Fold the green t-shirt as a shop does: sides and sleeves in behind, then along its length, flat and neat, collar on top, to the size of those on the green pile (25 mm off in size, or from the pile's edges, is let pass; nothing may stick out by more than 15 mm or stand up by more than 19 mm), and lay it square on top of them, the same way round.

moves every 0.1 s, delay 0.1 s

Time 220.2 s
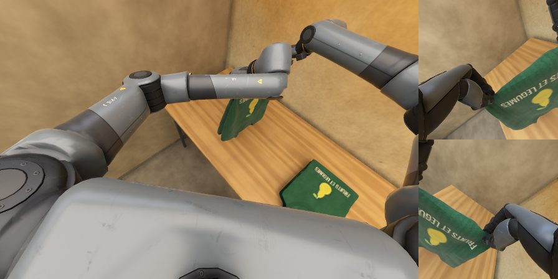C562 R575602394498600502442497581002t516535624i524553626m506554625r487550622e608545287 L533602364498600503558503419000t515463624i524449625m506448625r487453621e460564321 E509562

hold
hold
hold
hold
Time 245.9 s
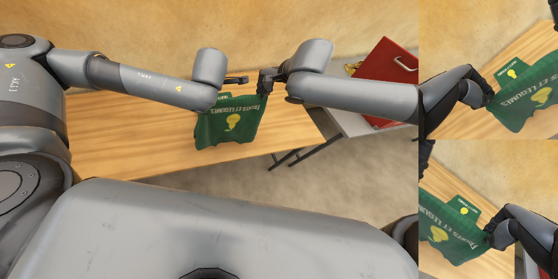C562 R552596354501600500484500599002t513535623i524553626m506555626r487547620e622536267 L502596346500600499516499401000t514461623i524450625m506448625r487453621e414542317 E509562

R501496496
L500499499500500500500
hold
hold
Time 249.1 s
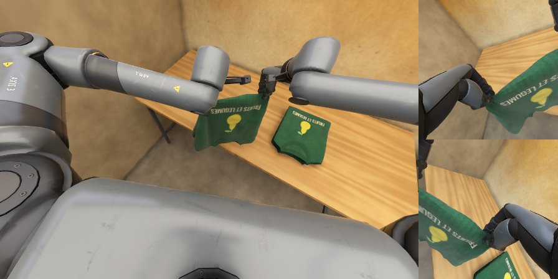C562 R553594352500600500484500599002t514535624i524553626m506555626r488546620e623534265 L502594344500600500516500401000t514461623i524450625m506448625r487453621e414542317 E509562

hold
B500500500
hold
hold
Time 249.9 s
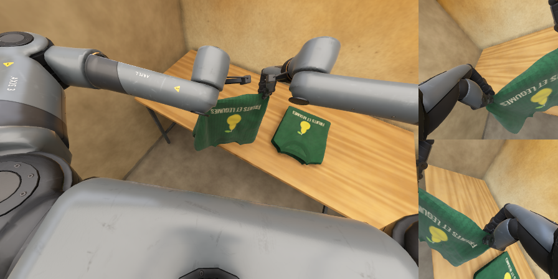C562 R553594352500600500484500599002t514535624i524553626m506555626r488546620e623534265 L502594344500600500516500401000t514461623i524450625m506448625r487453621e414542317 E509562

R499500498500502500500 L499500501500502500500
R499500497500503500500 L498501503500503500500
R498500496500504500500 L496501504500504500500
R497500495500506500500 L495500505500506500500
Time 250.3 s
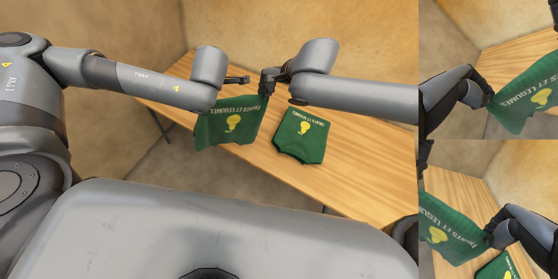C562 R553594351500600500487500599002t514535624i524553626m506555626r488546620e623535265 L502594344500600500514500401000t514461623i524450625m506448625r487453621e413542316 E509562

R496501494500507500500 L495500506500507500500
R495501494500507500500 L495501507500507500500
R495502493500508500500 L494501508500508500500
R495502493500509500500 L494501509500509500500
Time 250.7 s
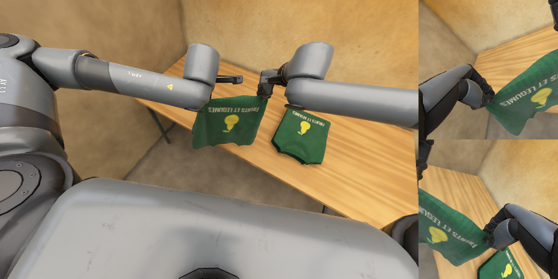C562 R551594349500600500497500600002t514535624i524553626m506555626r488546620e623536266 L500595347500600500504500400000t514461623i524450625m506447625r487453621e409541314 E509562

R494501492500509500500 L495501509500509499500
R493501492500509499500 L495502509500510499500
R493501492500510499500 L494502509500510500500
R492501491499510500500 L494501510500510500500
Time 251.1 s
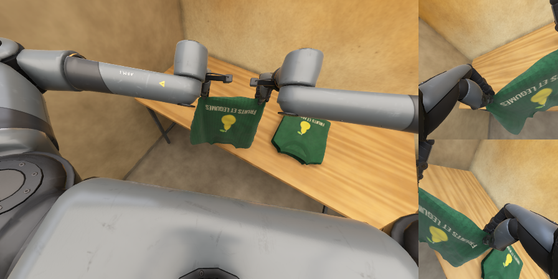C562 R548595346500600500510500599002t514535624i524553626m506555626r488546620e621537269 L498595351500600500489500401000t514461623i524450625m506447625r487453621e404541310 E509562

R492502491499510500500 L495501510500510500500
R492502492500510500500 L496501510501510500500
R492502492500510500500 L496501509501510500500
R492501492500510499500 L496501509500510500500t509461478
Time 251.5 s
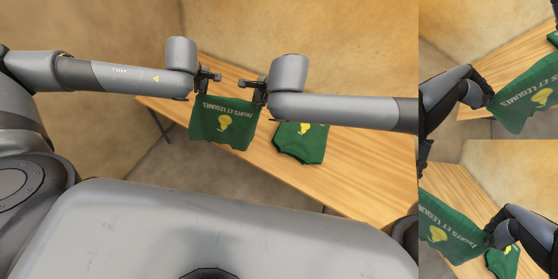C562 R545596342500600500526500597002t514535624i524553626m506555626r487546620e619539273 L496596356500600500474500403000t514461623i524450625m506447625r487453621e401540307 E509562

R491501492500510499500e492501514 L497502508500510500500
R491501493500509500500 L497501508500509499500
R492501494499508500500 L497501508500508499500
R493501494499508500500 L498500507500507500500
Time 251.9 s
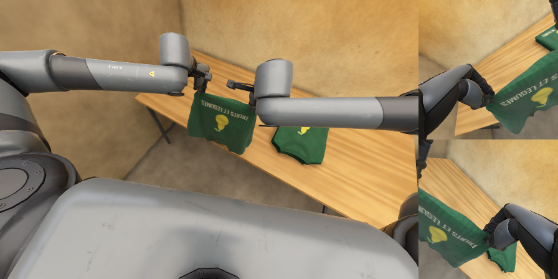C562 R541597339500600500540500592002t513535624i524553626m506555626r487546620e615541279 L494597359500600500460500408000t513461623i524450625m506447625r487453621e399539305 E509562

R494501495500507499500 L499501505500507500500
R494501495500506499500 L499500505500506500500e499495499
R495501496500505500500 L499500504500505500500
R496500497500504500500 L499500503500504500500
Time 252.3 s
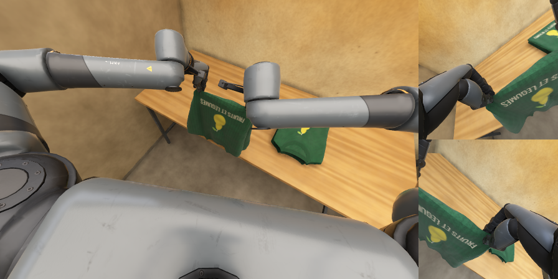C562 R538598337501600500550500587002t513535624i524553626m506555626r487546620e611543284 L494598362500600500451500413000t513461623i524451625m506447625r487453621e398539305 E509562

hold
Rm500485492
hold
hold
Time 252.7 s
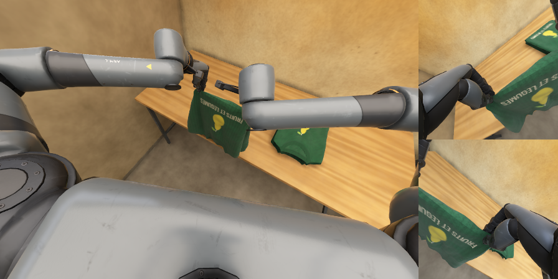C562 R537598336501600500553500585002t513535624i524553626m506555626r487546620e610543285 L493598363500600500447500415000t513461623i524451625m506447625r487453621e398539304 E509562

hold
hold
hold
hold
L500500500
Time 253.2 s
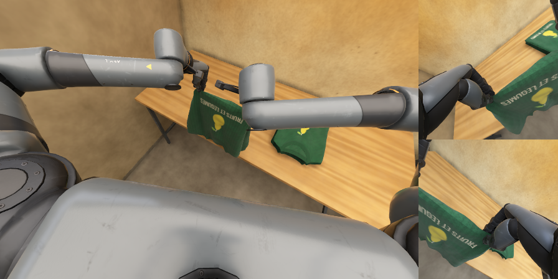C562 R537598336501600500553500585002t513535624i524553626m506555626r487546620e610543285 L493598363500600500448500415000t513461623i524451625m506447625r487453621e398539305 E509562

hold
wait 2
R500501499e500501500 L500500500e500500500
R500506499e500506500 L500505500e500505500
R500513500e500513500 L500513500e500513500
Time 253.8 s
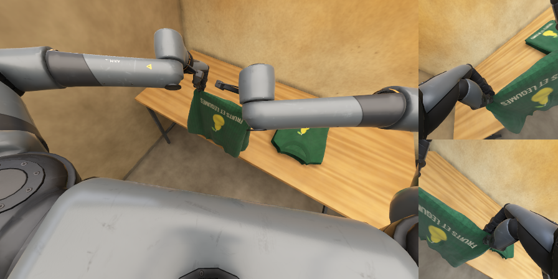C562 R537598336501600500553500585002t513535624i524553626m506555626r487546620e610543285 L494598363500600500448500415000t513461623i524451625m506447625r487453621e398538305 E509562

R500520500e500519500 L500521500e500520500
R500524500e500523500 L500524500e500523500
R500525500e500524499 L500524500e500523500
R500521500e501522499 L500520500e500521499
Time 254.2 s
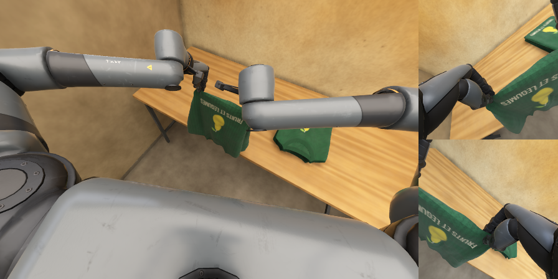C562 R537599336500600500553500585002t513535624i524553626m506555626r487546620e610542285 L494599363500600499448500415000t513461623i524451625m506447625r487453621e398537305 E509562

R500513499e501517499 L500513500e500517500
hold
R500500499
hold
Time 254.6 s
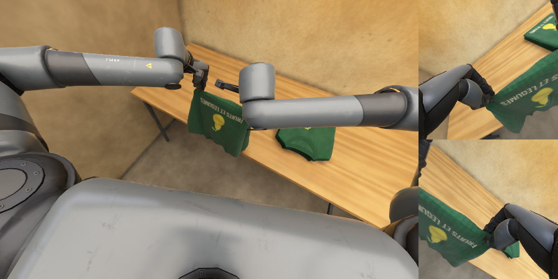C562 R537597336500600500553500585002t513535624i524553626m506555626r487546620e610543285 L494598363500600500448500415000t513461623i524451625m506447625r487453621e398538304 E509562

hold
hold
hold
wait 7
R502502502 L501502502
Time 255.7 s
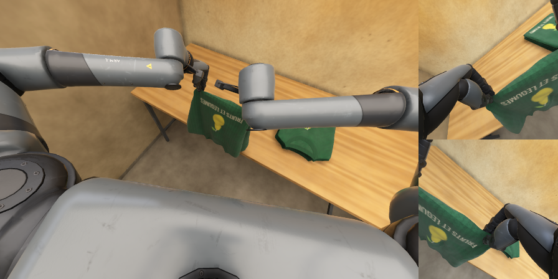C562 R537598336500600500553500585002t513535624i524553626m506555626r487546620e610543285 L494598363500600500448500415000t513461623i524451625m506447625r487453621e398538305 E509562

R504505505500501501500 L503505505501501501500
R506508508 L505508507
R507509510499500501500 L507509509
R508510511 L507510512499500500500
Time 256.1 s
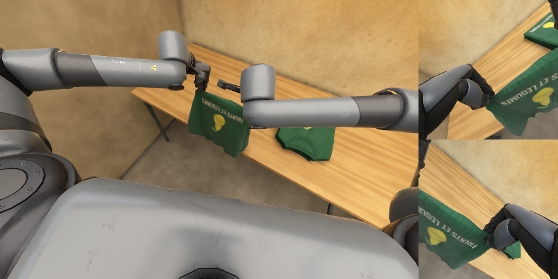C562 R539600339500600500553501585002t513535624i524553626m506555626r487546620e611544285 L495601366499600500447500415000t513461623i524451625m506447625r487453621e400540306 E509562

R509511512 L508511512
R509513513 L509512513499500501500
R510514514499500501500 L509514514
R511515515 L510515515
